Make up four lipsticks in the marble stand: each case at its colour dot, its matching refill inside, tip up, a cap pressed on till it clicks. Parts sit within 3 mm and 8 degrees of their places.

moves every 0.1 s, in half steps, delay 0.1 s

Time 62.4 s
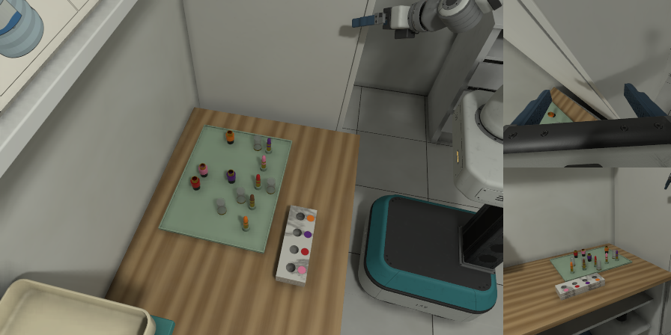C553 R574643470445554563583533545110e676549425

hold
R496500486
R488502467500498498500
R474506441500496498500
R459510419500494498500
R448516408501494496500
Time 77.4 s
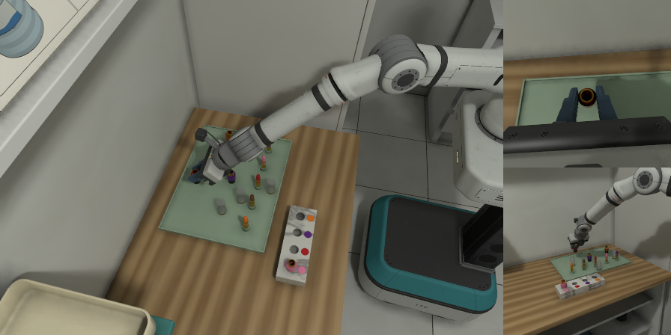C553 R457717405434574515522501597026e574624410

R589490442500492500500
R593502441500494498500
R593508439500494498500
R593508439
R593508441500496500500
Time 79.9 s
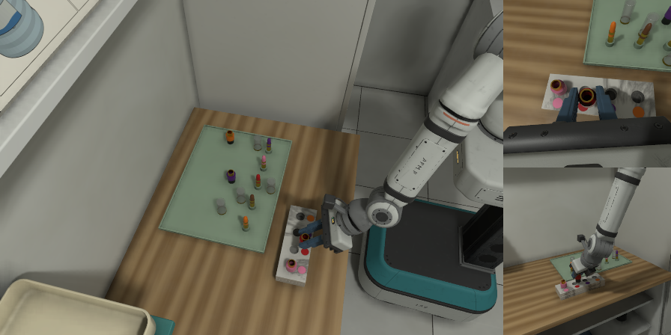C553 R528718355433574504506500600026e603591378

R475508495
R488514498
R498520500
R500522500
R500520498
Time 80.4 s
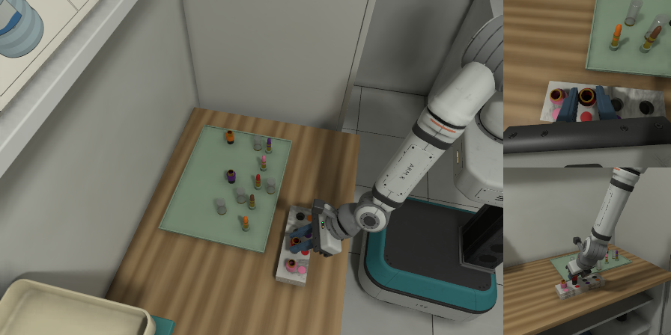C553 R522722354433574504506500600026e600596378

R500520500
R500520500
R500514500
R500510500
hold
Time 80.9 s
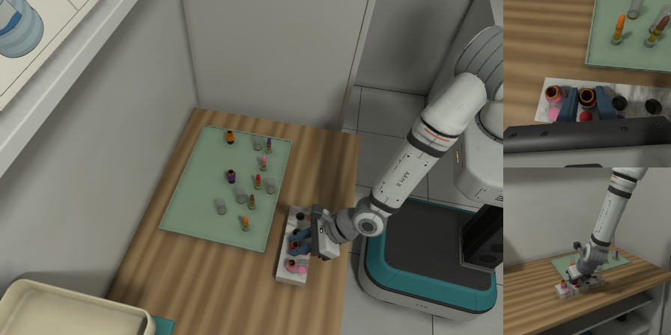C553 R522726354433574504506500600026e598600376

hold
R502504500500500498510
R502504500500500498508
hold
hold
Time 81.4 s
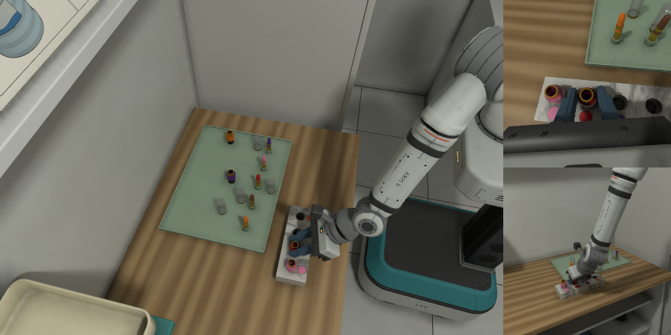C553 R522727354433574504506500600035e598600376

hold
hold
hold
hold
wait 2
R498476502
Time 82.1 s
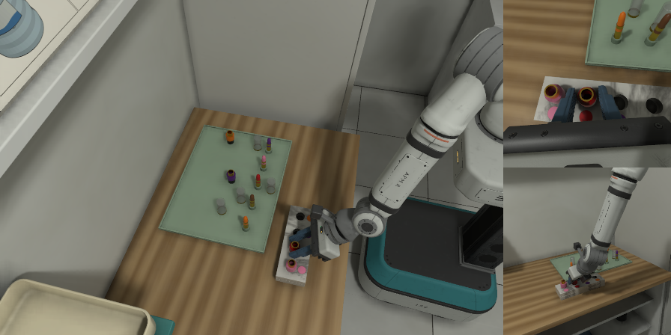C553 R522727354433574504506500600034e598600376

R495454509500500500505
R483438524500504500500
R471442542500510500500
R462460551500522500500
R459484558500532500500
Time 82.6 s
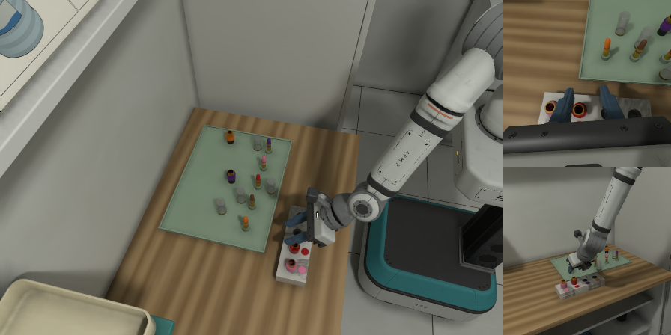C553 R518715360433574507511500599039e600593381

R453502569500538500500
R444508582500540500500
R439508589500540498500
R439510587500538498500
R439510587500538500500
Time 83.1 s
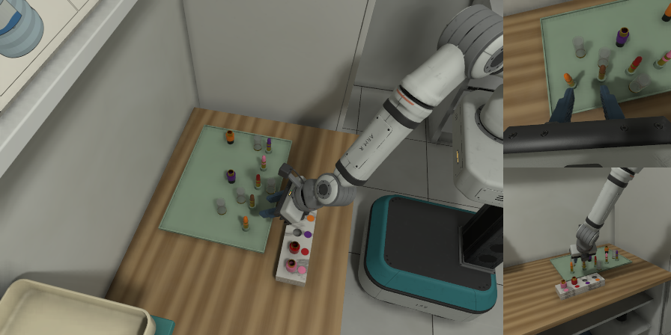C553 R504716379440575529543500590039e593597387

R441508588500540500500
R441508586500540500500
R442508584500538500500
R450508577500534500500
R456506566500530500500
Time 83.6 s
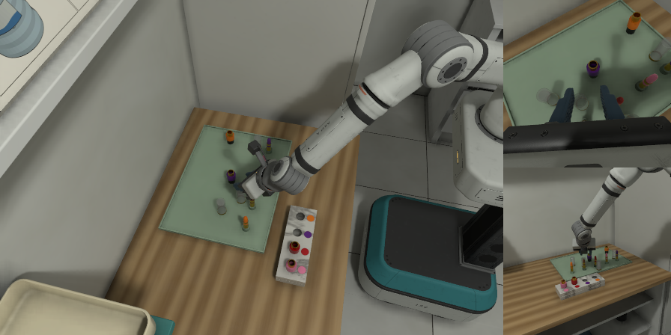C553 R489718402454575547571500570039e583609395

R466504549500522500500
R478504531500514500500
R490500515
R497500504
R498498500500500502500
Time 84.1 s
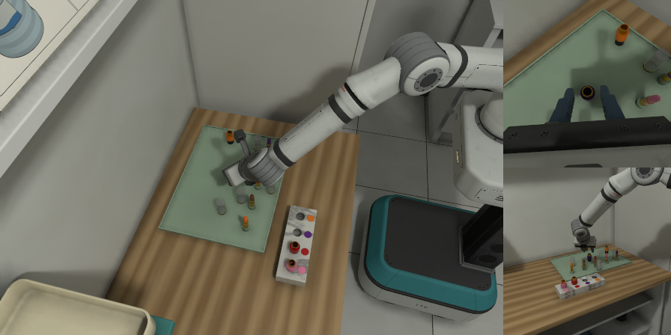C553 R483719411461576553581500559039e578618400

hold
hold
R497510506
R492522513
R490534515
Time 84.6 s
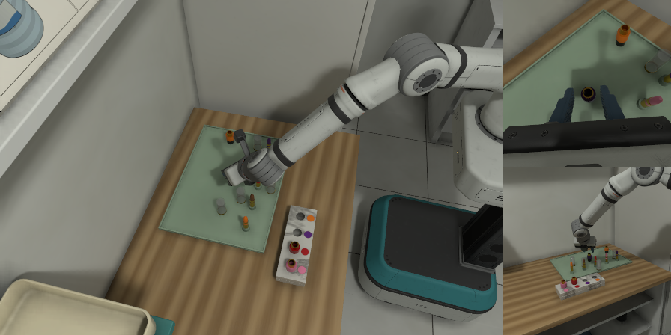C553 R482721412461575553581500559039e577619400

R491538511
R495534507
R499526504
R498512502
R500504500
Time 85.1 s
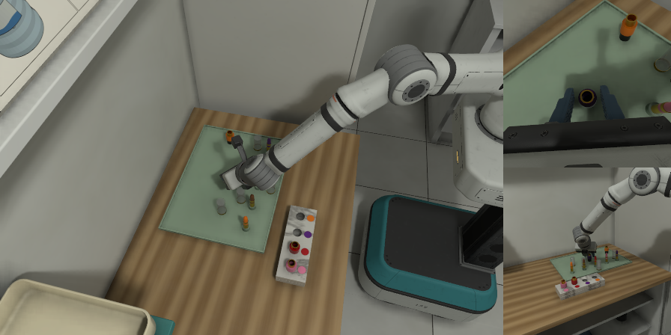C553 R481729414461575553581500559039e575626401

hold
R502500500500500500461
hold
hold
hold
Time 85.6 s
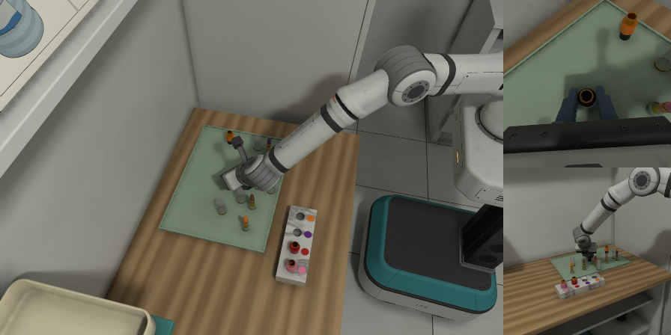C553 R481729414461575553581500559025e575627401

hold
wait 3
R500476500
R504452497
R518426486
R533418474500498500500
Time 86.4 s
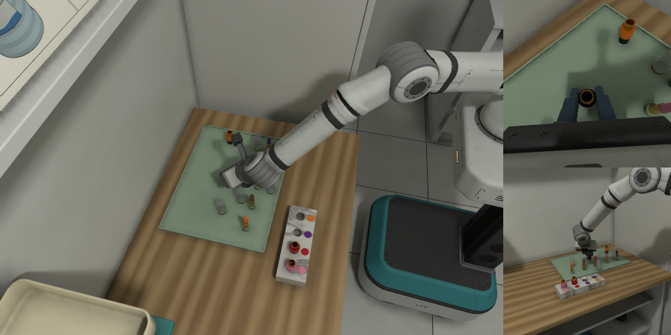C553 R481725414461575553581500559024e576623402

R540436465502486500500
R541468462502474500500
R554492451500466498500
R567500439500462498500
R577502429500462500500
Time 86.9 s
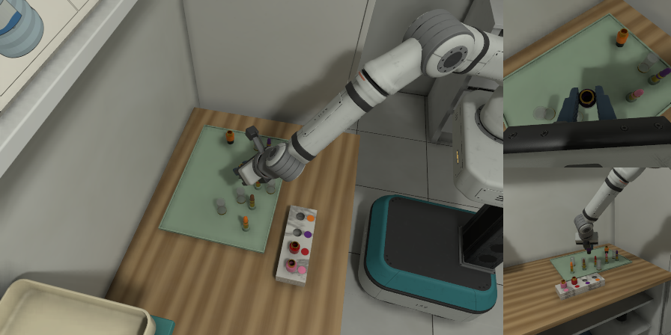C553 R491712405453575547570500571024e584604399

R581504427500462500500
R581504427500462500500
R581504427500462500500
R581504427500462498500
R581506429500462498500
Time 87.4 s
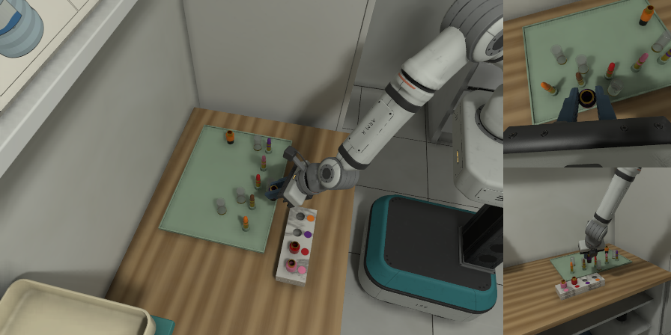C553 R512713386440575528542500591024e595591392

R578504431500462500500
R570504436500462500500
R556506448500470500500
R541510462500478500500
R527516474500488500500
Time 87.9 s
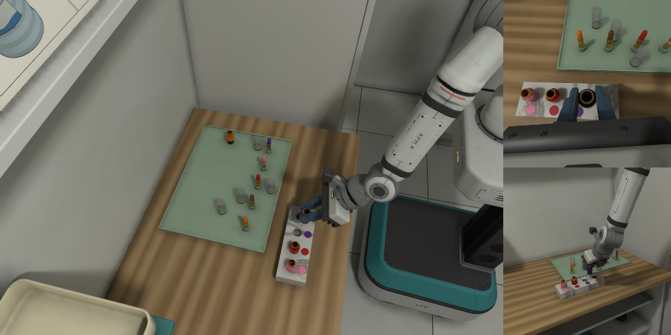C553 R530714369434575508511500599024e603585386

R518520484
R509514493
R504506497
hold
hold
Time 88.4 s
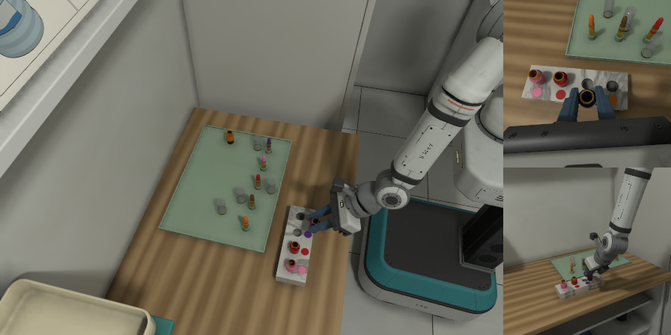C553 R535718365434575504506500600024e604587383

R488500500
R474500501
R462502503
R458504503
R466506502
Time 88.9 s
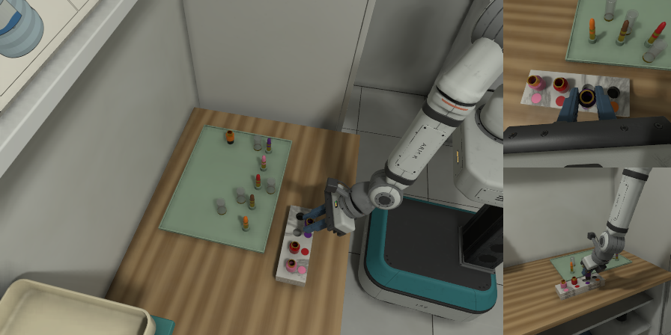C553 R530718366434575504506500600024e602588384

R478510501
R490514501
R496518501
R500522500
R500522500
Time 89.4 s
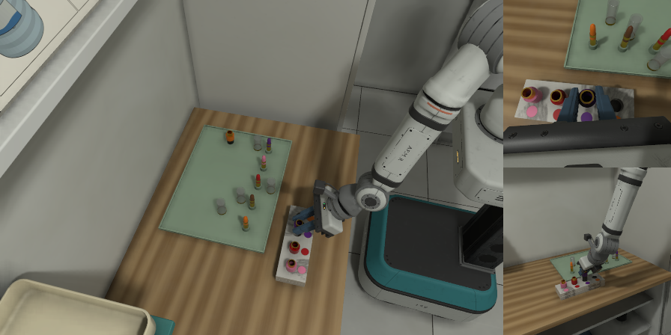C553 R525721366434575504506500600024e598592384

R500520500
R500520500
R500514500
R500508500
R500504500
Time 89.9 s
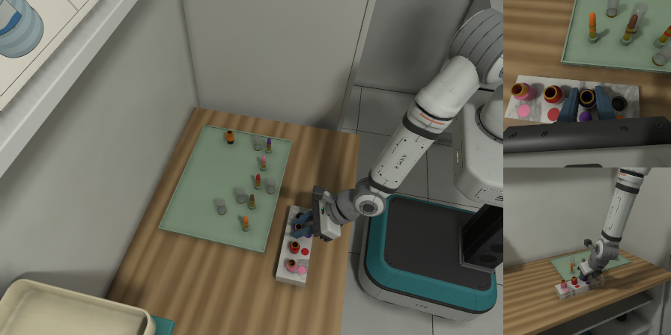C553 R525726366434575504506500600024e596596383

hold
hold
R500504500500500500510
hold
hold
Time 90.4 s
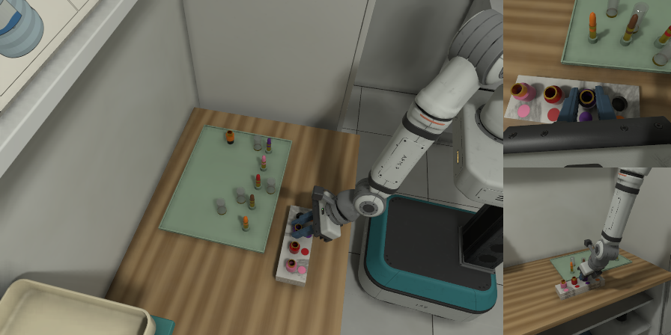C553 R525726366434575504506500600024e596597383

hold
hold
hold
hold
R500480500
R501456504
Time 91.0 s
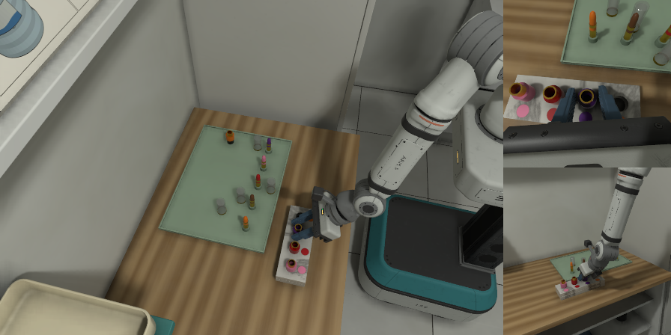C553 R525727366434575504506500600034e596597382

R492432517
R483424537500502500505
R468442561500510500500
R458470580500518498500
R451494591500520498500
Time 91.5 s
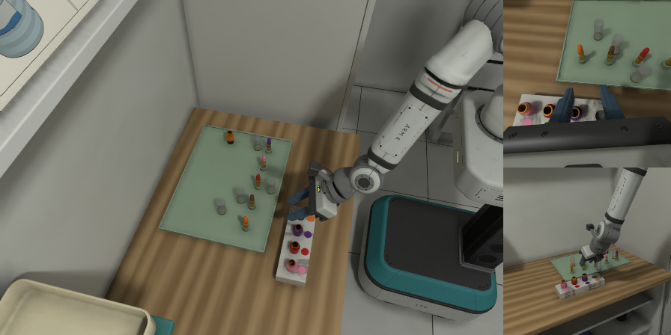C553 R520712375434575507510500599039e600586390

R448504596500518500500
R450510599500518502500
R450512599500518502500
R448512598500518500500
R448510598500518500500
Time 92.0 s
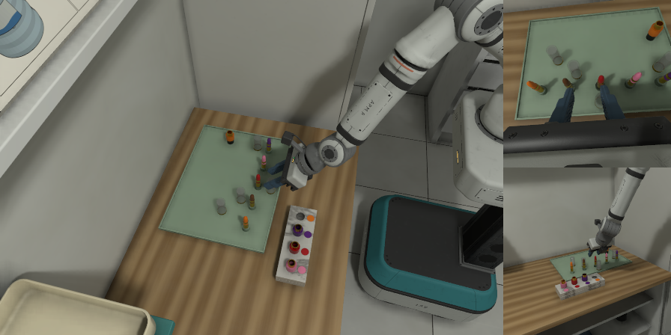C553 R507713400436575517526500596039e593589402

R450510597500518500500
R450510597500518500500
R450510597500518500500
R450510597502518500500
R450510597502518500500
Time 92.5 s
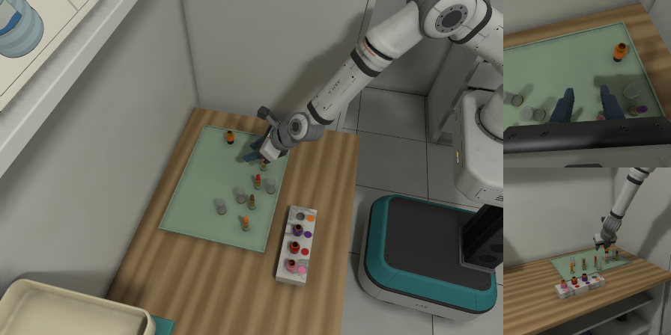C553 R494717425440575527542500591039e585596415

R452510593500518502500
R457508584500516502500
R465506569500512500500
R475504552500508500500
R482502535500506500500
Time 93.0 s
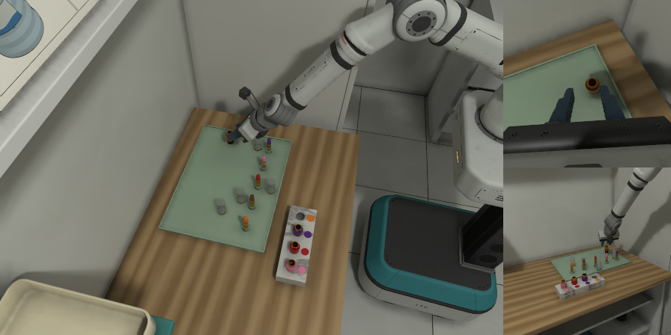C553 R483719447444575535554500584039e580605425

R490500517
hold
hold
hold
R494512503
R487522506
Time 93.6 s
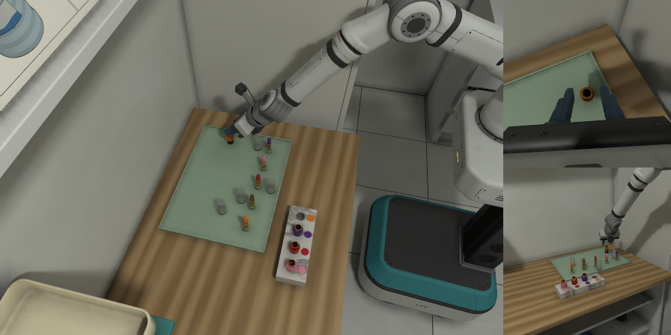C553 R481719450445575536555500583039e579607428

R485536508
R487536506
R495534505
R496524503
R500512500
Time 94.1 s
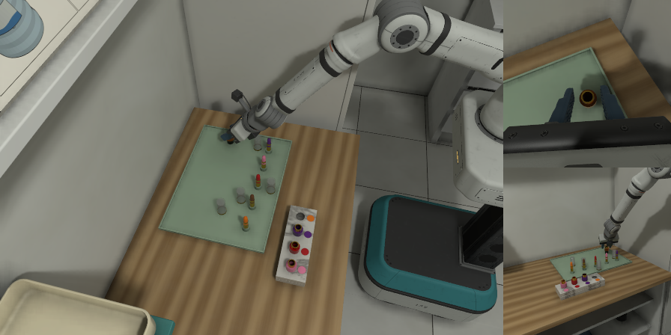C553 R478727452445575536555500583039e575615429

hold
hold
R500500500500500502461
hold
hold
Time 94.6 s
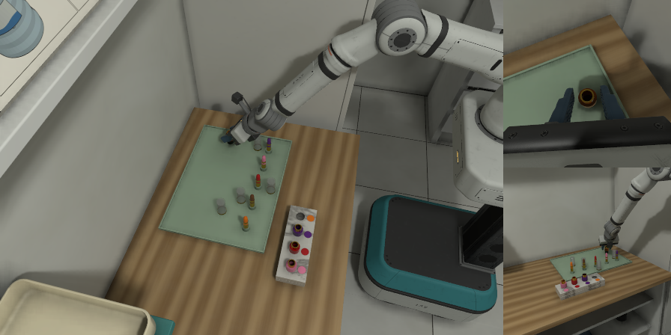C553 R478729452445575536555500583039e575616429

hold
hold
hold
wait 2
R500478500
R502452500
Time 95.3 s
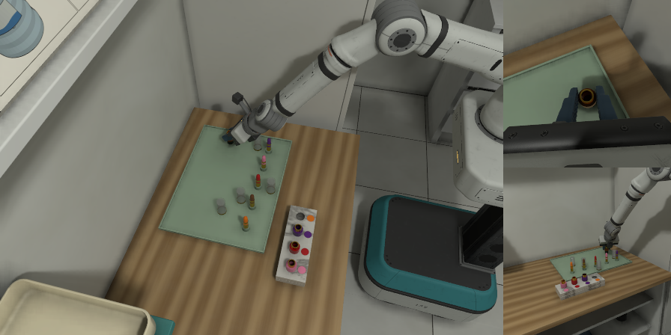C553 R478729452444575536555500583026e575616429

R506418497
R513404488500500498500
R528410466500496498500
R547434443500490500500
R563470423500484500500
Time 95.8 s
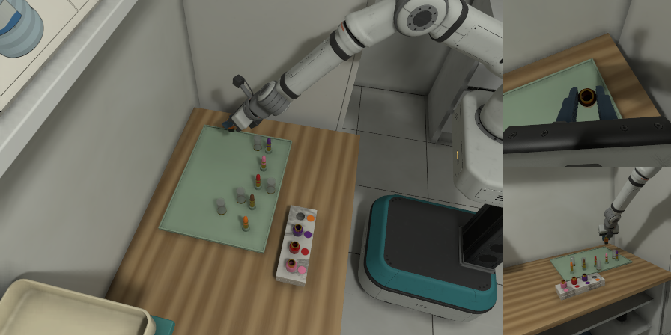C553 R481710449444575536554500584026e582601427

R569498414500480500500
R573516410500480500500
R573518408500480500500
R573516408500482500500
R573516410500482500500
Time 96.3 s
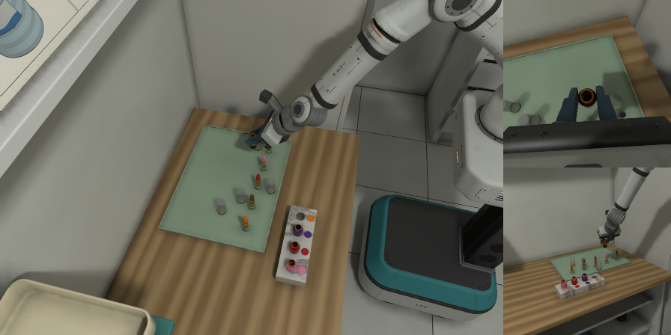C553 R498708427439575526540500592026e590589417

R573518410500482500500
R573518410500480500500
R573516410500480500500
R573516410500482500500
R573516410500482498500
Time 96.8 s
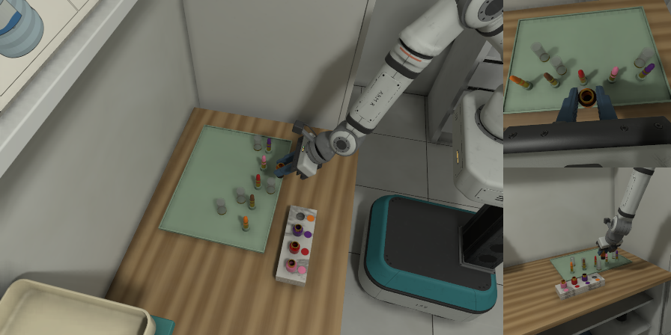C553 R517713403435574516524500597026e596585405

R571518412500482498500
R566516421500482500500
R558514432500486500500
R542508448498490500500
R528506466498492500500
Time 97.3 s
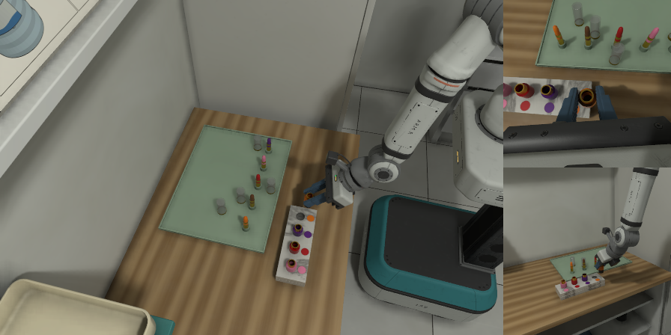C553 R535717382433574507509500600026e601584392

R514504484
hold
hold
hold
R486498502
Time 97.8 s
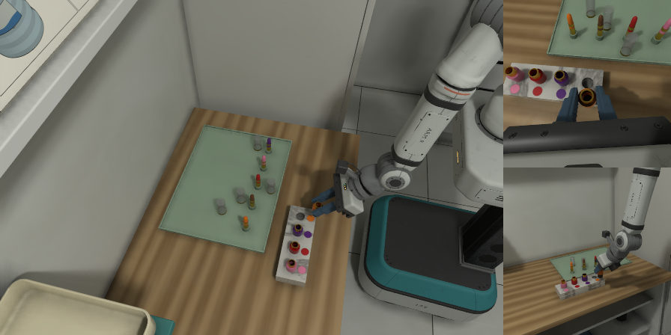C553 R538717378433574504506500600026e602584389

R474500501
R462502503
R460504501
R466506502
R476508501
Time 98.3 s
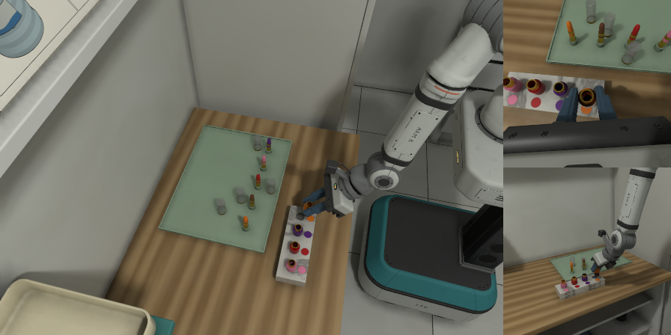C553 R531718378433574504506500600026e600586391

R488514502
R496518501
R502522500
R502522498
R500520498
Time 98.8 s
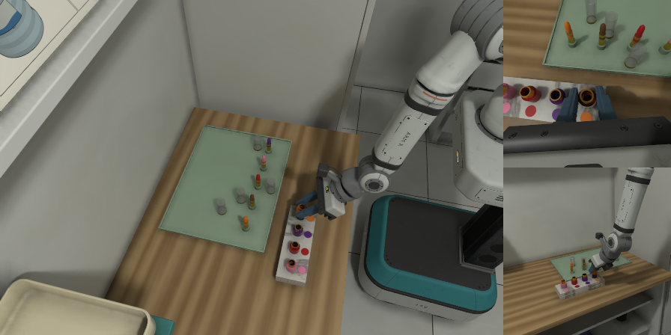C553 R528722378433574504506500600026e597590390

R500520500
R500514502
R500510500
hold
hold
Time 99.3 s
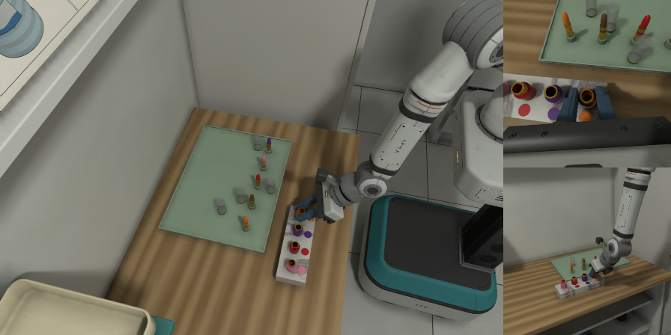C553 R528726378433574504506500600026e595594389

R500504500500500498510
R500504500500500498508
hold
hold
hold
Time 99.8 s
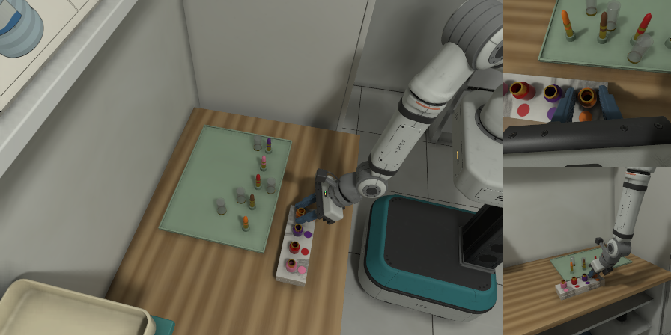C553 R528727378434575504506500600034e594594389

hold
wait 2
R502480500
R501458504
R492432517
R483424537500502500492
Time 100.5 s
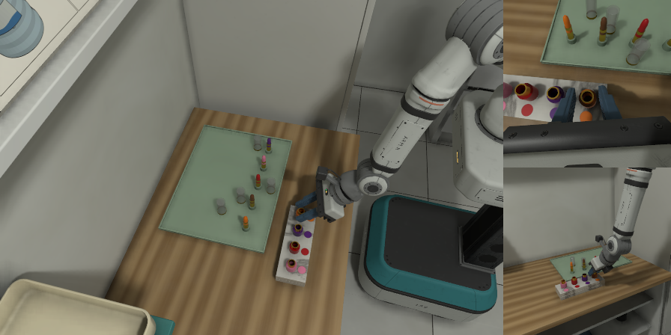C553 R528723378434575504506500600034e596591390

R470442562500510500500
R462470582500520498500
R456494595500524498500
R454506599500522498500
R454512599500522498500
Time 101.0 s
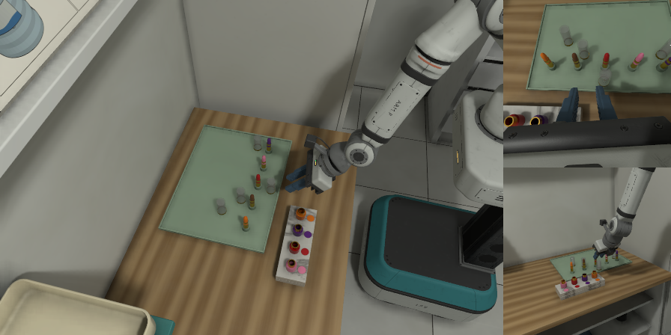C553 R520711395435575511517501599026e598583402

R456512595500520498500
R461510586502518498500
R467508573502514498500
R476506551500510498500
R484504534500508500500
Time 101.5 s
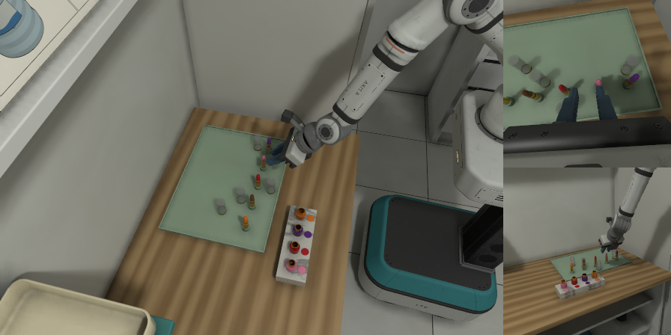C553 R510714418439577521533500594026e592588413

R492500517
R497500506
hold
hold
R494514503
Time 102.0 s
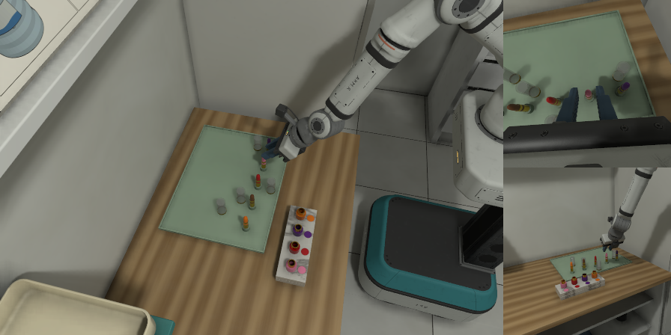C553 R508715423440577523536500593026e590589415

R487528506
R485542508
R487544506
R492540503
R496530501
